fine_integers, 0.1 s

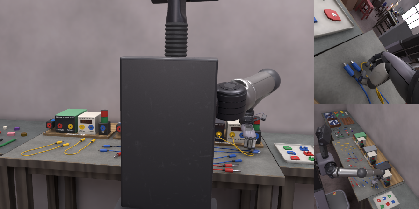R 478 -293 14, 7 0 -100, -100 -7 -7, 8, tips 15 25 90, 15 54 92, 5 36 62, -8 33 55. Base. Camera -897 -89 469, 97 14 -19, 15 -99 1
47833,-29293,1386,-22632,21085,-780,775,1459,2489,9004,1499,5412,9152,517,3636,6215,-826,3347,5525,0,0,0

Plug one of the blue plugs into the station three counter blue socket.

48437,-29264,28,-22904,21460,38,811,1465,2527,9013,1504,5344,9158,524,3600,6196,-828,3349,5492,0,15,-1
